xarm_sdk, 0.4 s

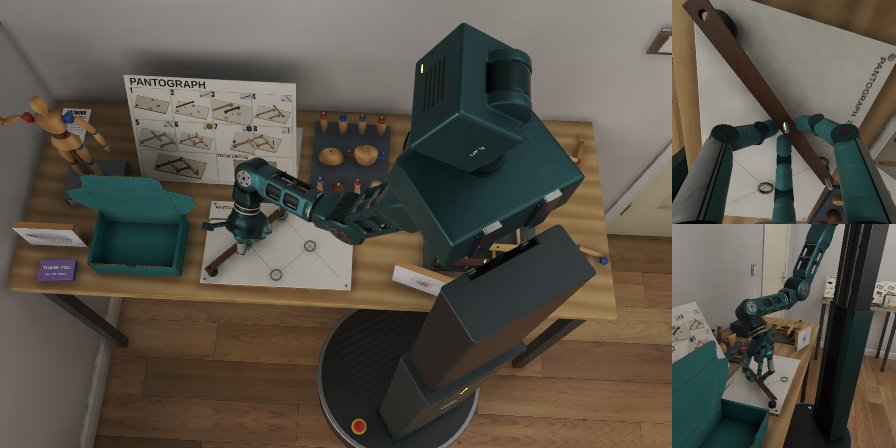R 399 255 846, 4 0 -100, 66 -75 3, 18, tips 0 -16 150, 21 12 153, -10 6 152. Base. Camera -245 355 2328, 36 -19 -92, -48 -88 0
arm.set_servo_cartesian([399.4, 255.1, 845.6, 178.5, -2.1, 41.7])
arm.set_gripper_position(104)
arm.move_thumb(0.0, -16.0, 150.4)
arm.move_index(20.8, 12.0, 153.1)
arm.move_middle(-10.3, 6.0, 152.3)
base.move(0.0, 0.0, 0.0)

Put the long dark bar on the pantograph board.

arm.set_servo_cartesian([400.3, 254.7, 837.1, 178.7, -2.0, 41.6])
arm.set_gripper_position(16)
arm.move_thumb(0.0, -15.4, 150.2)
arm.move_index(13.2, 7.4, 150.1)
arm.move_middle(-6.1, 3.9, 150.3)
